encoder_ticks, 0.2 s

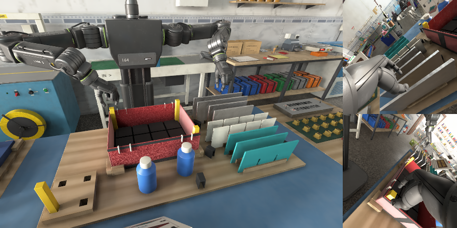R joints 86 65 -92 123 109 -58 -42, 389 -150 158, 0 -2 -100, -5 100 -2, 21, tips 13 17 104, 13 62 105, 5 38 56, -9 35 50, -18 33 45. L joints 65 101 -72 140 57 -55 53, 391 346 179, 5 0 -100, -100 -3 -5, 17, tips 13 -19 105, 13 -60 105, 5 -37 62, -8 -34 56, -18 -33 50. Torso joints 730. Base. Camera 1034 -86 482, -82 25 -52, 28 96 1
3032,2783,996,3443,3288,1392,1567,21,13,17,104,13,62,105,5,38,56,-9,35,50,-18,33,45,2791,3200,1226,3640,2696,1427,2653,17,13,-19,105,13,-60,105,5,-37,62,-8,-34,56,-18,-33,50,730,0,0,2048

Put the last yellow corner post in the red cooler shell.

3057,2788,1013,3412,3299,1378,1609,22,13,16,104,13,63,105,5,37,61,-9,33,53,-17,33,49,2797,3217,1134,3641,2616,1481,2679,14,13,-21,104,13,-57,105,5,-36,63,-9,-34,56,-18,-33,50,731,0,0,2048
